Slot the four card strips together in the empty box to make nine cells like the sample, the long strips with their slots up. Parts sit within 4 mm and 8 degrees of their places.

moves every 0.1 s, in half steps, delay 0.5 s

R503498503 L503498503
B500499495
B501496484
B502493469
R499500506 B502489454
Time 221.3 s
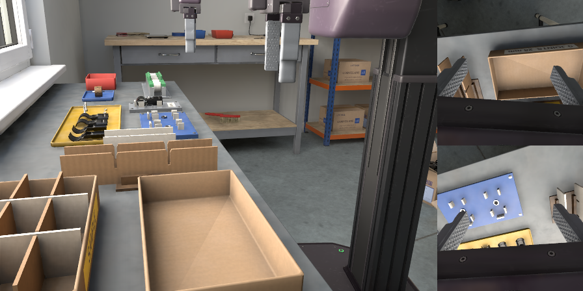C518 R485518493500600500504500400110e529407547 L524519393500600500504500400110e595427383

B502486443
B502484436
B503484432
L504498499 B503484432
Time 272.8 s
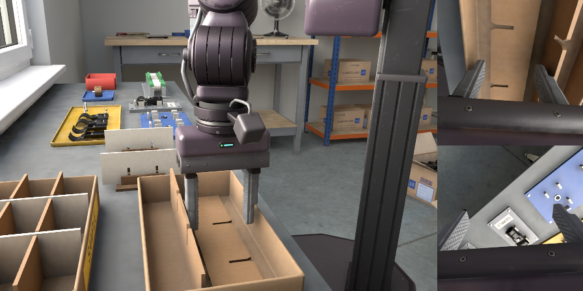C518 R491518556500600500461500408110e553407586 L503565367500600500403500478064e542438405

L501510502
L503504500
L503502500
L503502500
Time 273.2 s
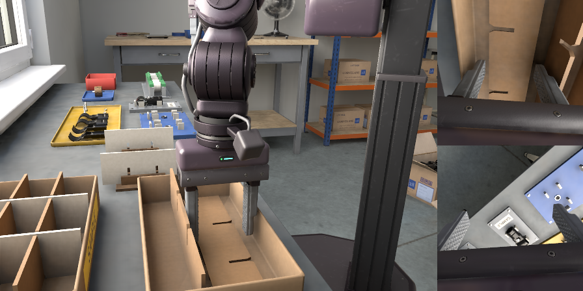C518 R491518556500600500461500408110e553407586 L504570367500600500403500477064e540442404

hold
hold
L501498502500500500460
L501498502500500500460
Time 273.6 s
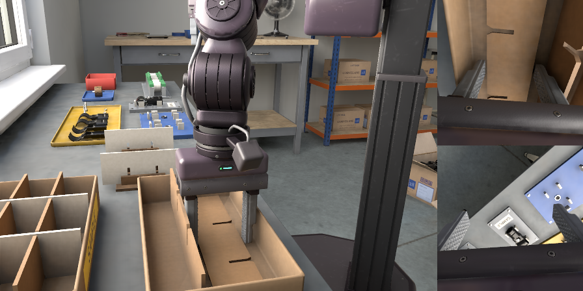C518 R491518556500600500461500408110e553407586 L503572367500600500403500478064e540443404

L503498500500500500460
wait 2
L501498502500500500490
L503498503500500500490
L503498503500500500490
L503498500
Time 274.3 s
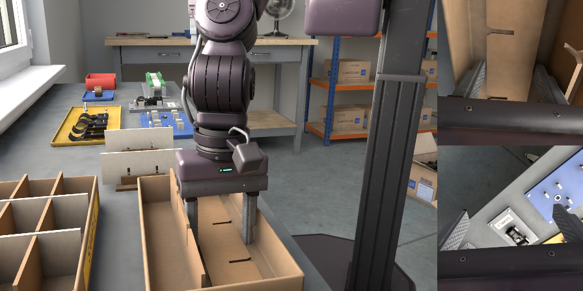C518 R491518556500600500461500408110e553407586 L503572367500600500403500478064e539444404

L503494500
L503488500
L503478500
L503468500
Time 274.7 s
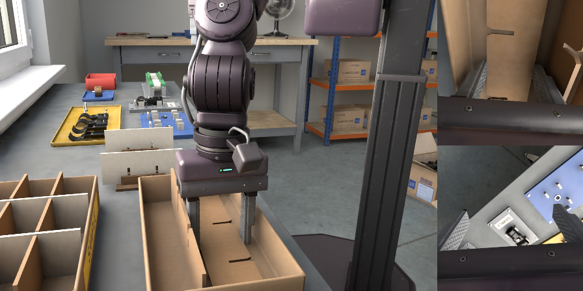C518 R491518556500600500461500408110e553407586 L503572368500600500403500477059e540444404

L503458500
L501450502
L503448503
L503446500
L503450500
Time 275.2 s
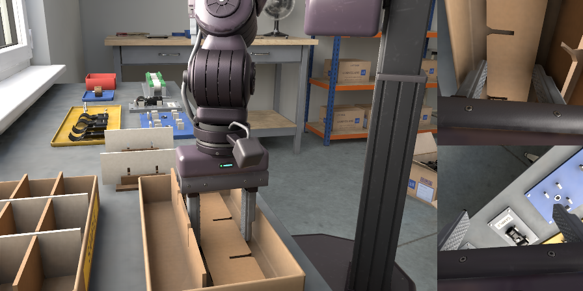C518 R491518556500600500461500408110e553407586 L504570367500600500403500477059e540442404

L501458502
L501470502
L503480500
L503490500
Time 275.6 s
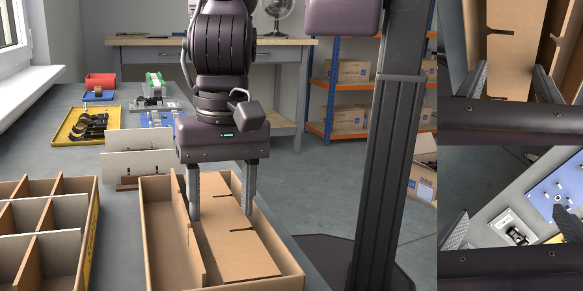C518 R491518556500600500461500408110e553407586 L504559367500600500403500478059e544433407

hold
hold
R503500497496500501460 L500494513
R501500492488498505460 L496488529498502501500
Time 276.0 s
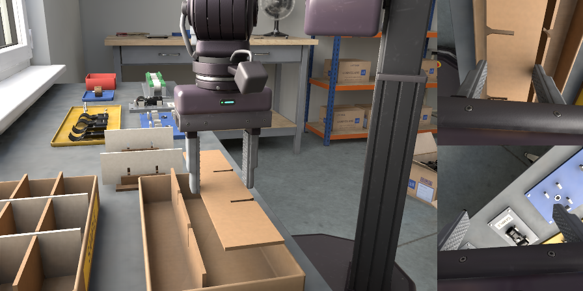C518 R491518556500600500461500408110e553407586 L504551367500600500403500478059e546430408

R499502483480498507460 L489482553500506500500
R497502474471496509500 L486476574500508500500
R497504469466496510460 L484474581500508500500
R497502469465496508460 L483474582501508502500
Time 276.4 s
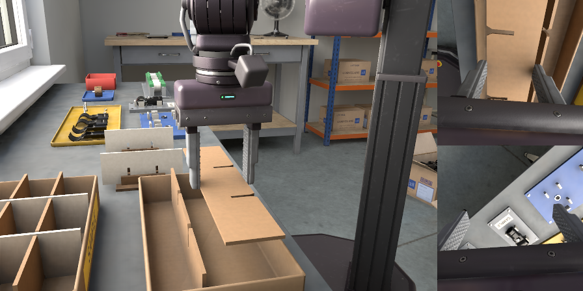C518 R491518556500600500461500408110e553407586 L504550367500600500403500478059e546429409

R497502469465494508460 L484476581502508499500
R496500467465494511471 L483476579502508499500
R497500469466496510500 L481476581500508500500
R498500470466496510500 L483474582501508502500
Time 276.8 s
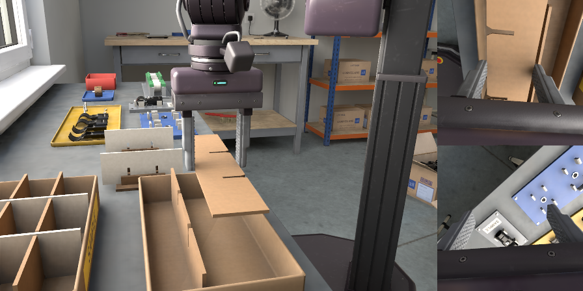C518 R490519552496599485463485408088e553408594 L501547378500600499402500481059e549424411

R498500470466496510500 L484474581500508500500
R498500470466496510500 L483474582500508500500
R497498471466496510500 L483476582502508499500
R497498471466496510500e489544525 L483476582502508499500
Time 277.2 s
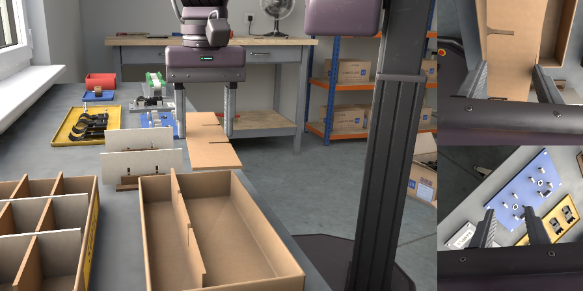C518 R488520544490589457470456416030e553417611 L496541398501600500401500488059e551419415

R497498471466496510500e484536508 L483476582501508502500
R500498472466496510500e479532499 L484476581501508502500
R500496472466496510500e475534495 L484474581500508500500
R498496473466494510500e470542492 L484476581500508500500
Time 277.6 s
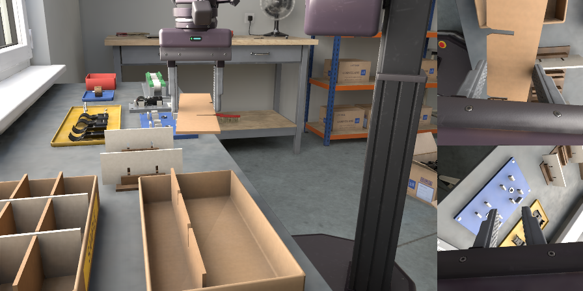C518 R487520538486577437475436427030e552424618 L492536415500600499400500494059e551417416

R498496476466496510500e468548490 L483476582502508499500
R500496474465496508500e467556488 L483474582502508499500
R500496474465496508500e469560487 L484474581500508500500
R501496473465496511500e471568487 L483476582500510500500
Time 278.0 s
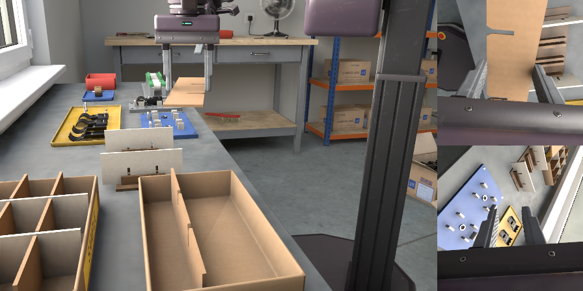C518 R486520530483554418483416448030e548434621 L488530435500600500400500501059e547418416

R501496476465496511500e475578489 L483476582500510500500
R501494479468496508500e477578488 L484476578501508502500
R501494486477496506500e483560488 L490480560503506500500
R504496489485498504500 L495486538
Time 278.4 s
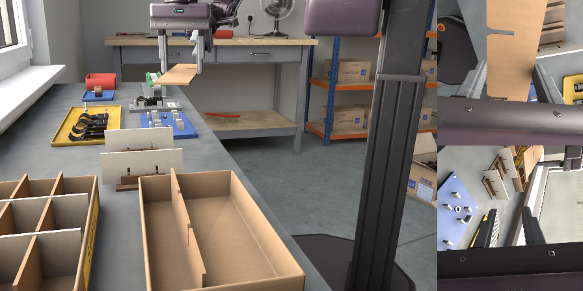C518 R485519525483533407490406468030e543442620 L484525451501600500400501506059e540420416

R503498495493500504500 L498492517
hold
hold
hold
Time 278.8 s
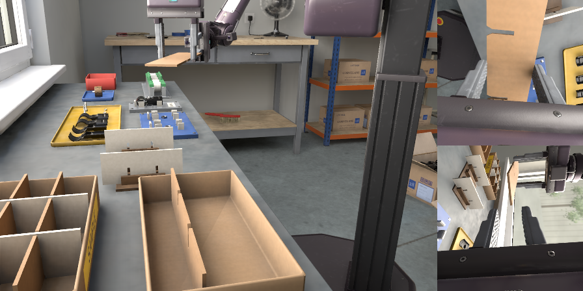C518 R485519519485507401498400493030e537457617 L480520469501600499401501513059e529420421

hold
hold
R504496502
hold
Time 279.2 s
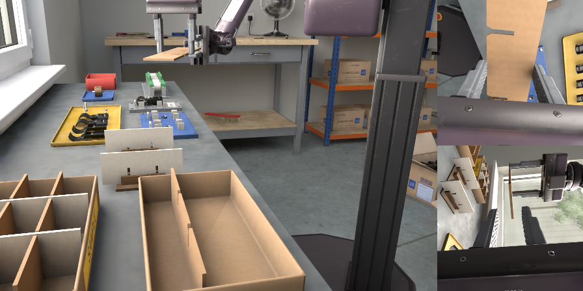C518 R485519518486500401500400500030e536462616 L479519474501600500401501514059e526419423

hold
hold
R502498493
R502498483
R500498466
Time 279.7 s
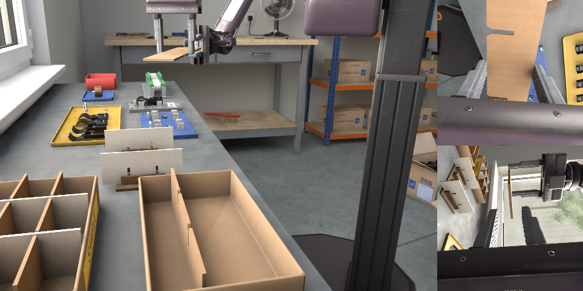C518 R485518518486500401500400500030e536462616 L479519474501600500401501514059e526419423

R497498453
R495500447
R496498451
R499500464
R499498480
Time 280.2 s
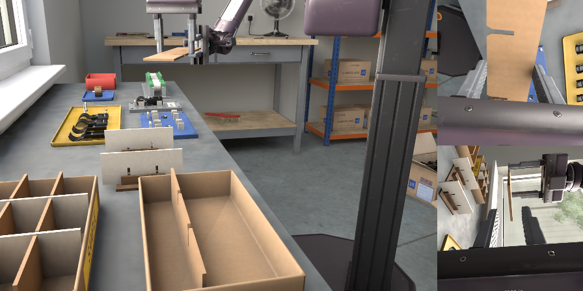C518 R484518514486500401500400500030e535462614 L479519474501600500401501514059e526419423

R501498492
hold
hold
R504498502500500500470
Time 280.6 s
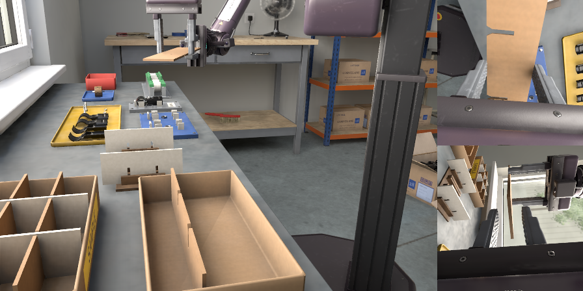C518 R483518504486500401500400500030e532464609 L478519473501600500401501514059e526419423

hold
hold
hold
hold
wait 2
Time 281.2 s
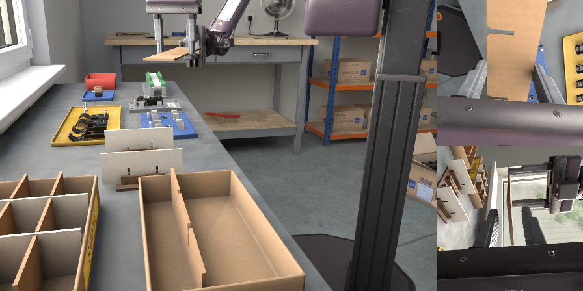C518 R483518502486500401500400500030e532465607 L479519474501600500401501514059e526419423

hold
hold
hold
L503498500498500501517
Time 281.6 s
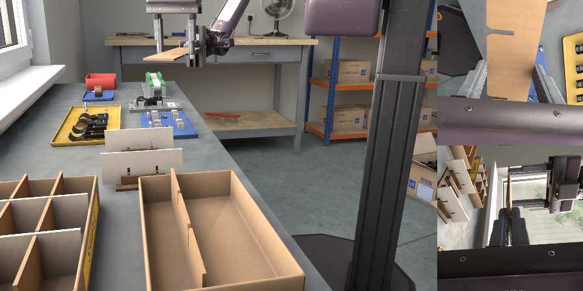C518 R483518502486500401500400500004e532465607 L479519474501600500401501514059e526419423

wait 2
L503500500500500500500
hold
L503498500
L503494500
L504474502
L503454503
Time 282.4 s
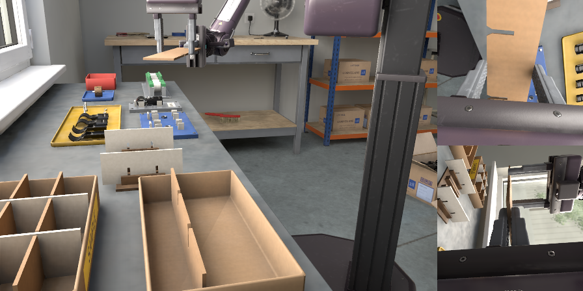C518 R483518502486500401500400500003e532465607 L479519474501600500401501514059e526419423

L503446503500500503500
R503498500499500496500 L504450502500500503460
R501498502497500481500 L504470502498500501460
R501498502495500465500 L501490502500500500460
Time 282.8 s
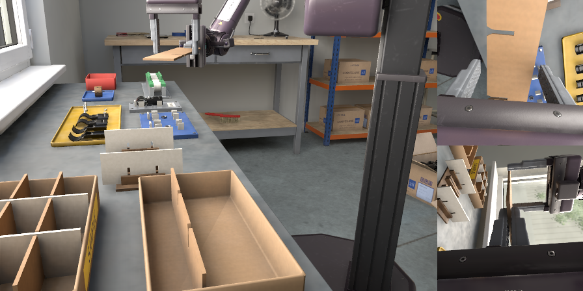C518 R483518502486500401500400500003e532465607 L479518473501600500401501514076e527418423

R503498500491500445500e502512509
R503500500490500428500e509522521 L503498500e499494508
R503498500489500421500e517532533 L504498499500500500460
R504498502489500421500e521538535
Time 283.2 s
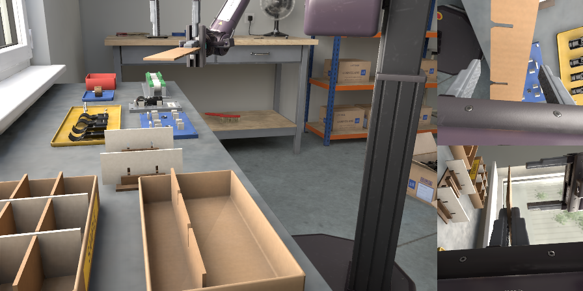C518 R483518502486500401499400500003e532465608 L479508474499600500401499514076e531416423

R504498502489500421500e521542529
R501498502489500421500
R501498502489500421500
R503498500489500424500
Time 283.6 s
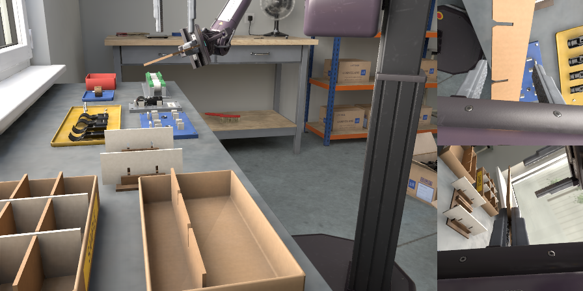C518 R482518502486500401459409506003e533468611 L478507474500600500401500514052e532415424

R506498501492500437500
R504498502494500455500
R501498502496500477500
R501498502
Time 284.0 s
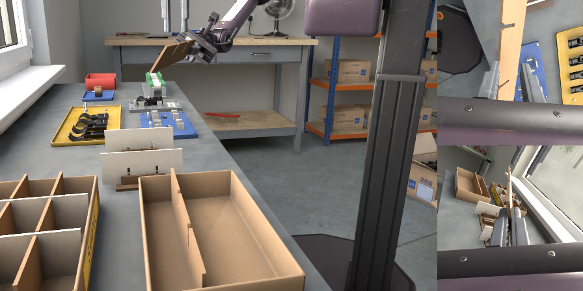C518 R483518502486500401414451512003e538475617 L479507474500600500401500514026e532415424

hold
hold
L503502500
L503510500
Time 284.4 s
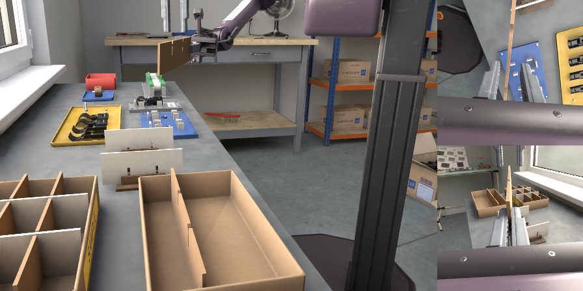C518 R483518502486500401401498514003e540480620 L479507474500600500401500514026e532415424

L504522502
L503532500499500498500
L503536500
L501534502
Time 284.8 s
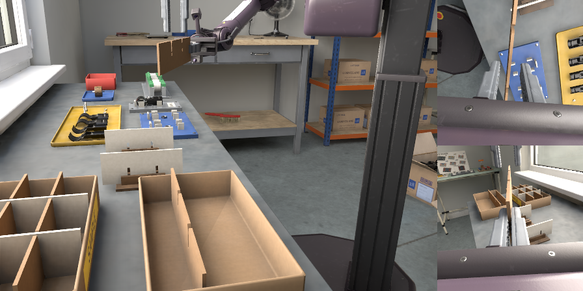C518 R483518502486500401401501514003e541480620 L479507474500600500401500514026e532415424

L504526502
L504514502500500500500
L503504500
L503500500
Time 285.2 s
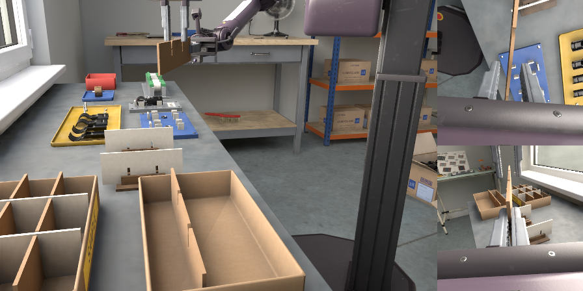C518 R483518502486500401401500514003e541480620 L479513474501600499401501514026e529416424

hold
L503498500500500500474
hold
hold
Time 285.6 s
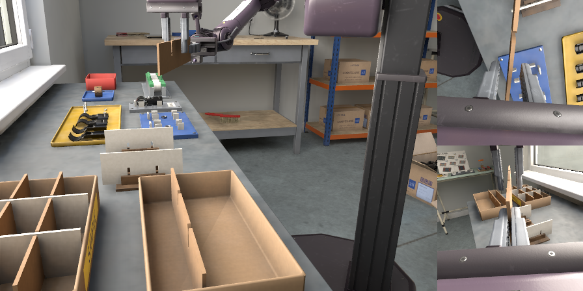C518 R483518502486500401401500514003e540480620 L479518474501600499401501514026e526418424

hold
hold
hold
hold
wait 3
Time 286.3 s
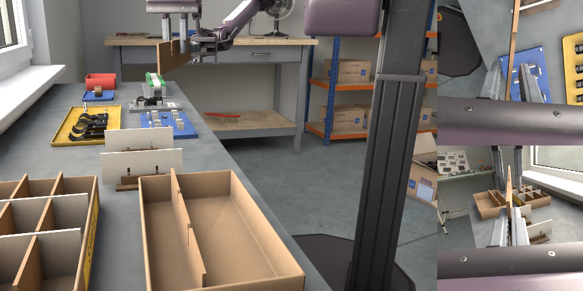C518 R483518502486500401401500514003e541480620 L479518474501600500401501514015e526418424

R503498500500500500527
hold
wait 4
R503498503
R505498512
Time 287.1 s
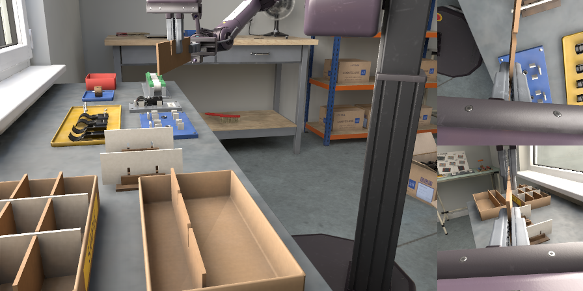C518 R483518502486500401401501514003e541480620 L479518474501600500401501514003e526418424

R506498523
R509498542
R510498556
R508498548
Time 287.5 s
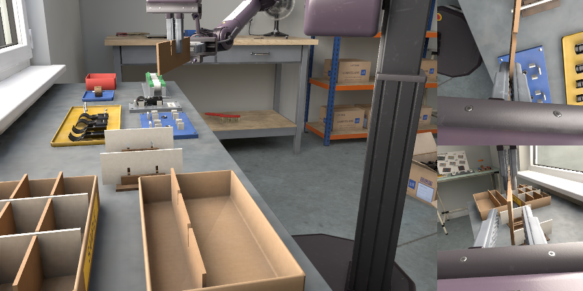C518 R483518502486500401401501514030e541480620 L478518474501600500401501514003e526418424

R509498529 L504498499
R507500515504496502500 L504500489
R503500510509492505500 L506504476500498500500
R506500513517488512500 L514510457500494500500
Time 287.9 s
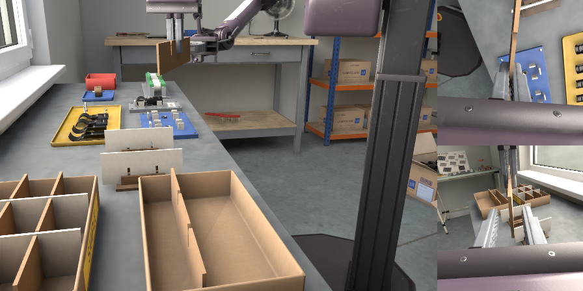C518 R484518509486500401401501514030e544478626 L478518474501600500401501514003e526418424

R511500519523484515500 L518516441500494500500
R512498524526482515500 L519516432498494501500
R510500525528480515500 L521516431498492501500
R510500525528480515500 L521516431498492501500e541496490
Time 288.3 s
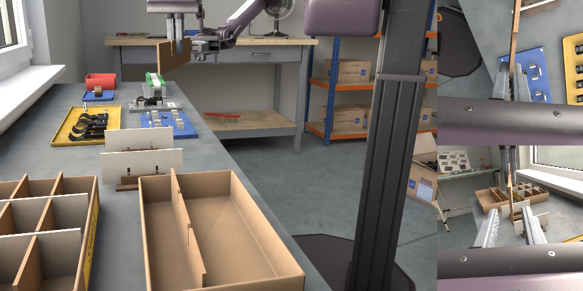C518 R485518515487501401401500513030e546477628 L479519473501600499401501514003e527418423

R508500525527480517500 L521516431498494501500
R509502526527480517500 L521516431500494500500
R509502526528480515500 L519516432500492500500
R509500526528480515500e496446477 L519516432498492501500
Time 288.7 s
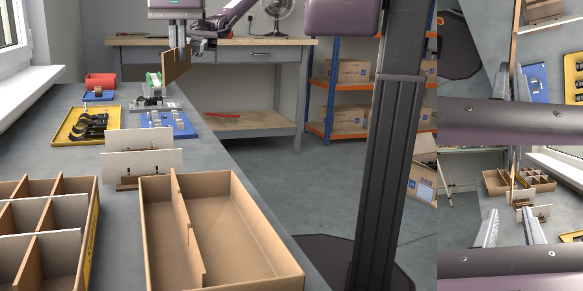C518 R486519519499519402401488499030e544463627 L482523459501600500400501509003e537422415

R509500526527480517500e499454480 L519516432498494501500
R509500526526482515500e501456479 L519516432500494500500
R507500528527482514500e500456474 L519516432500494500500
R507500528528480515500e500456472 L519516432498492501500
